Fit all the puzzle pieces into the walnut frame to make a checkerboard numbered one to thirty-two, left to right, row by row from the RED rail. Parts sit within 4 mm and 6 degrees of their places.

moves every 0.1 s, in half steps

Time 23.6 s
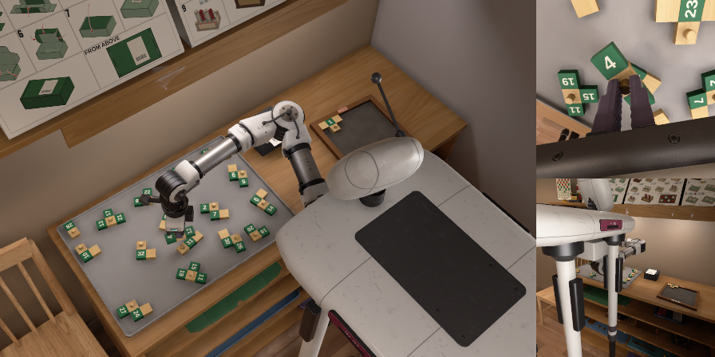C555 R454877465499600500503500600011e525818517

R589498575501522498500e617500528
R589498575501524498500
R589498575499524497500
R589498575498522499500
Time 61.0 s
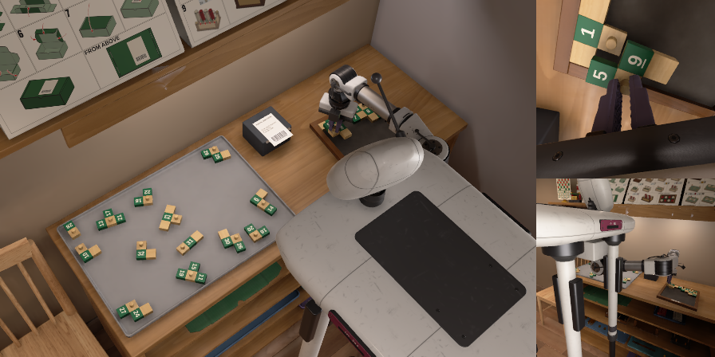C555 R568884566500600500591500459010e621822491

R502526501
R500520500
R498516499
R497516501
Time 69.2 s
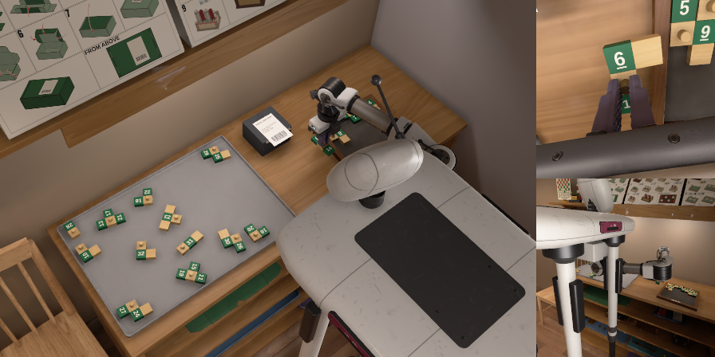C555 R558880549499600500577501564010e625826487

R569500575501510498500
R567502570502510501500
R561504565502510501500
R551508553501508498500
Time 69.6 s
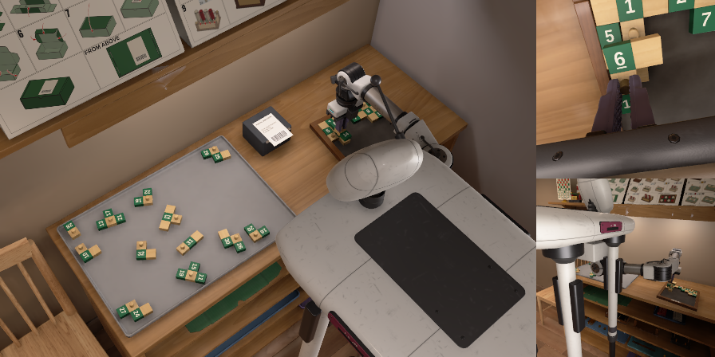C555 R574880566499600499582501557010e624827489

R537512541501506498500
R523514528
R512512516502502501500
R506508507
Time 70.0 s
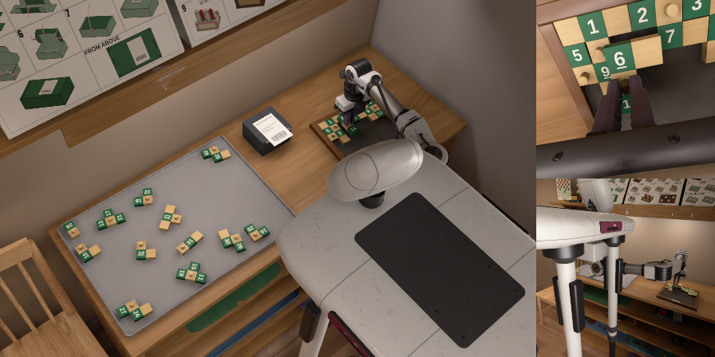C555 R580883573499600500584501554010e622829492

hold
hold
hold
R498510499
R498522499
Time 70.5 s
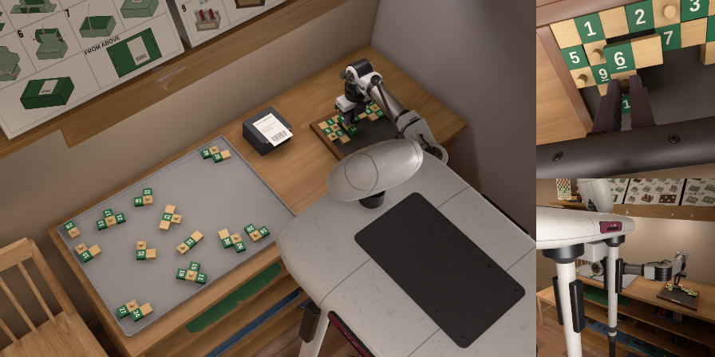C555 R580884573499600500584500554010e622829492

R500526500
R499520502
R499516502
R499516502
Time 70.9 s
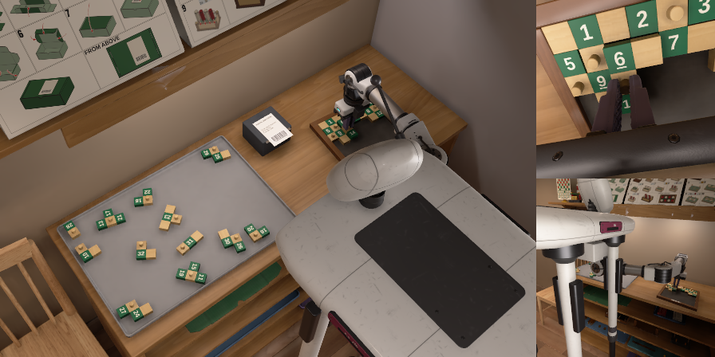C555 R580889573499600500584500554010e622831492

R499516502
R497514501
hold
R500502500
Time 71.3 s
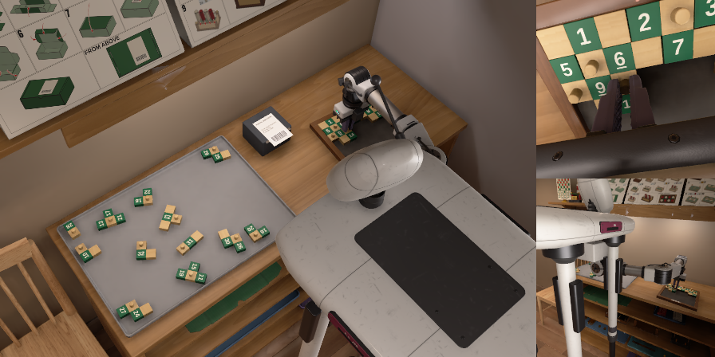C555 R580891573499600500584500554010e622833492

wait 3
R502500501500502500520
hold
R500500500500500500500
hold
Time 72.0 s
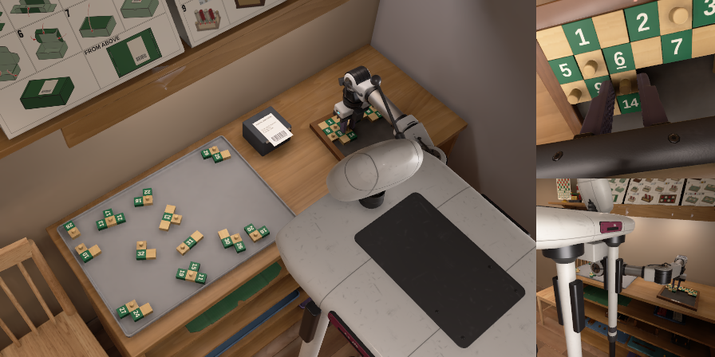C555 R580891573499600500585500553026e622833492

hold
hold
R500486500
R496472498500498500500
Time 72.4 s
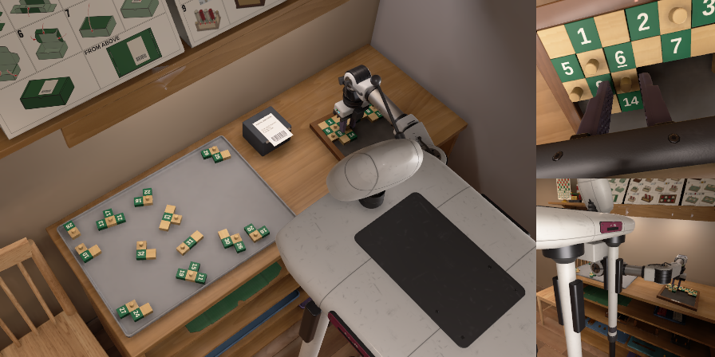C555 R580889573499600500584500554030e622832492

R483464490500490500500
R467466481500482500500
R446466469500474500500
R428468461500466500500
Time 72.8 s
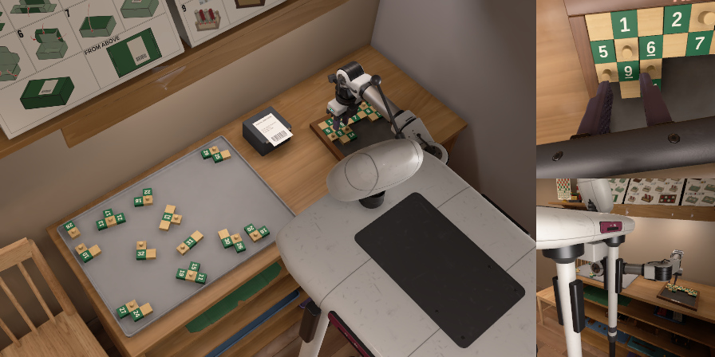C555 R571882568500600500575500566030e622828492

R414470453500464500500
R409472448499464502500
R407474447499464502500e484494517
R405476448500462500500
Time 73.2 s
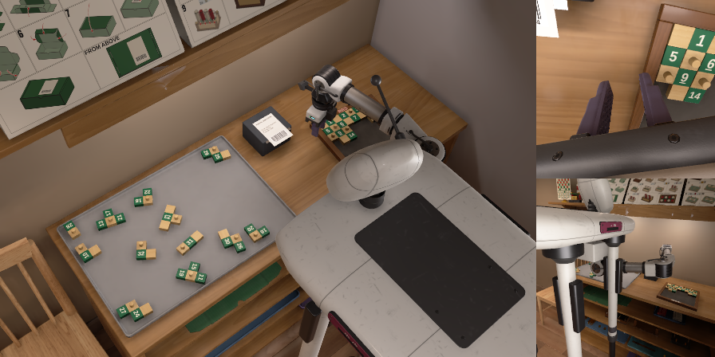C555 R554877558499600500557500582030e619825494

R405480448500462500500
R407482449500464500500
R407488447497464501500
R407492449497464501500
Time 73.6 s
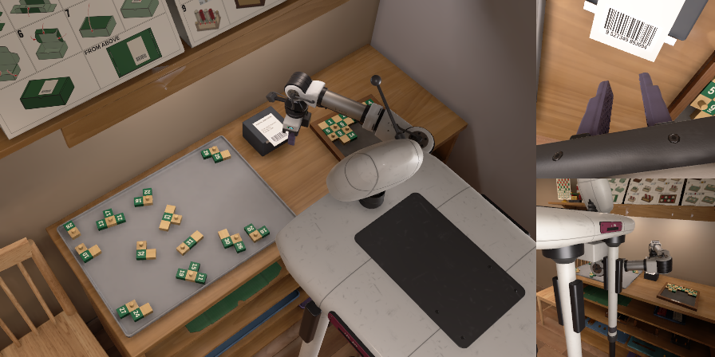C555 R533873547499600500532500595030e612823501

R407498449500464500500
R405500448500462500500
R405502448499462502500
R407506447499464502500
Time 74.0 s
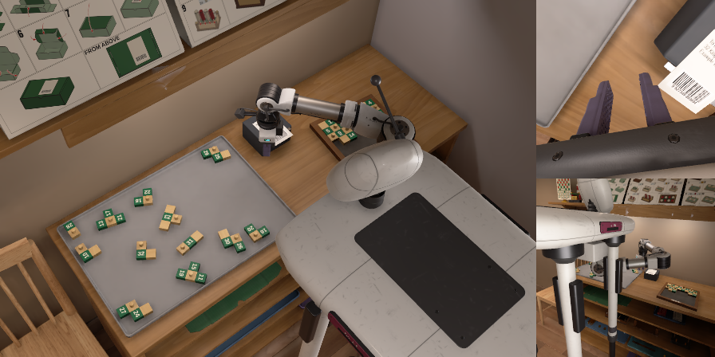C555 R510873534499600500501500600030e600822509

R407510447500464500500
R407512449500464500500
R407514449500464500500
R407514449499464502500
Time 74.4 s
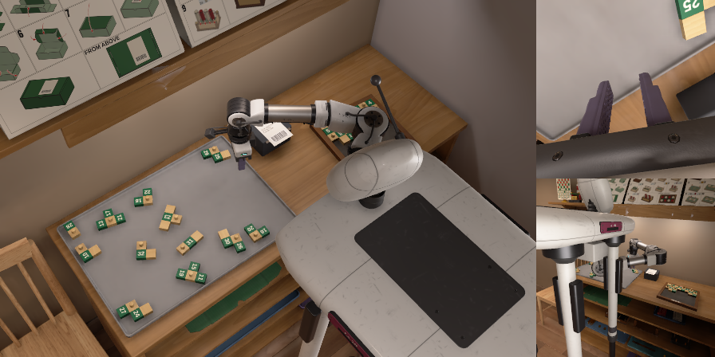C555 R490876522500600500473500596030e583822517

R407514449499462502500
R407514449500462500500e408514524
R407512449500464500500
R406512447500464500500
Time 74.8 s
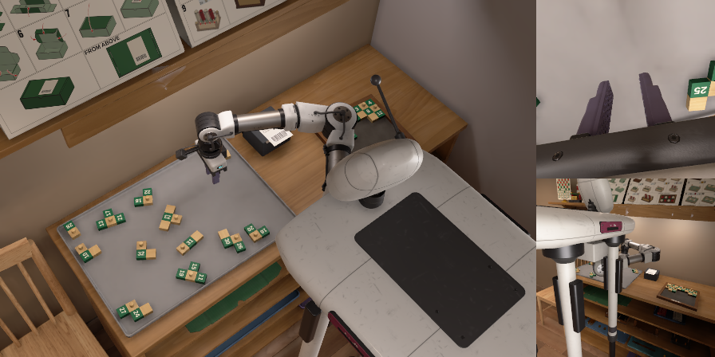C555 R469878511500600500448501585030e563824523

R406510447499464502500
R407510449499464502500
R407508449502464501500
R407506449502464501500
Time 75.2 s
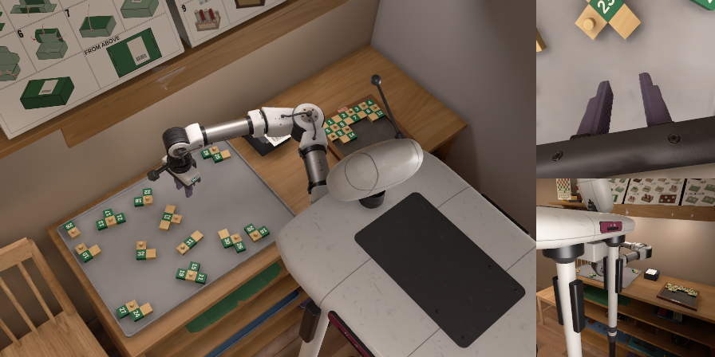C555 R449880499500600500426500568030e540825522

R407504449499462502500
R407504449499462502500
R407502447502464501500
R406500447502464501500
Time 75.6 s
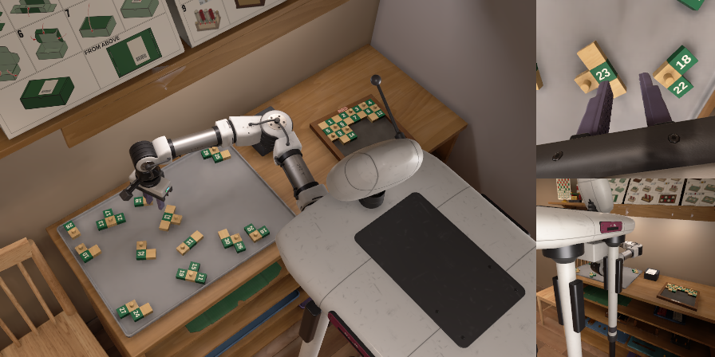C555 R429881487501600500410501545030e518826516

R405500448499464502500
R407502449499464502500
R407502449499462502500
R405502448501462503500
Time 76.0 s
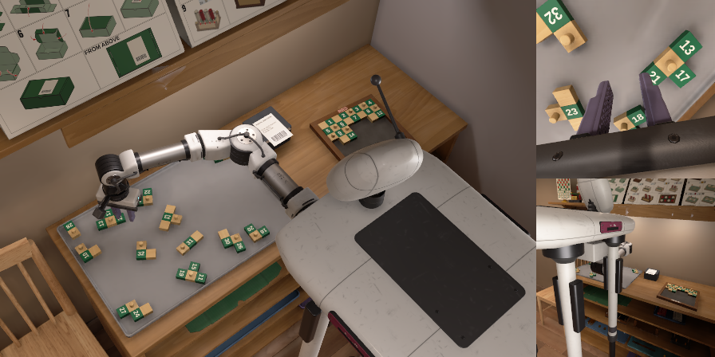C555 R411881477501600499402501521030e498827504

R405502448502464501500
R407504449500464500500
R411506454499464502500
R418508459501464503500
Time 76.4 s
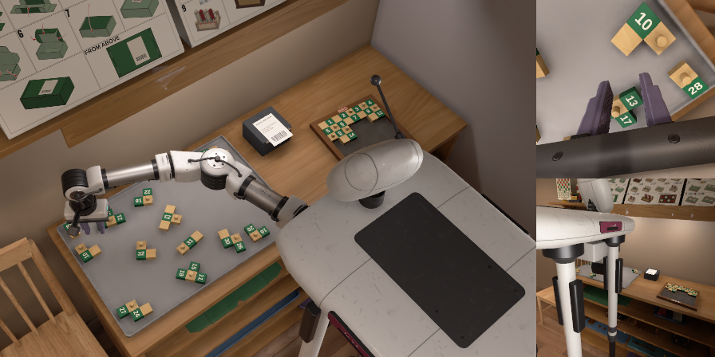C555 R391882466501600499400501494030e479829485

R432510465501468503500
R449512473501474503500
R467516485501484503500
R482516492502490501500
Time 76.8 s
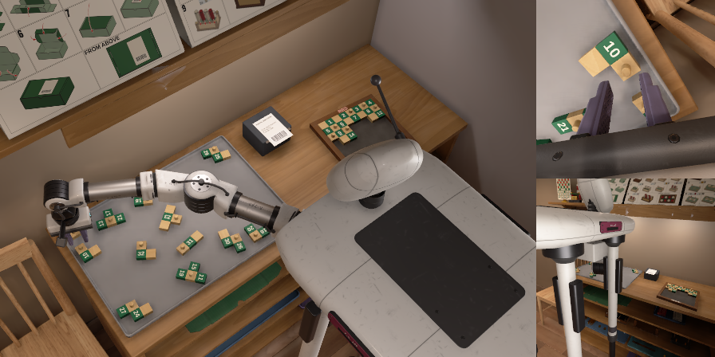C555 R379885459500600500403500474030e470831468

R490510498
hold
hold
hold
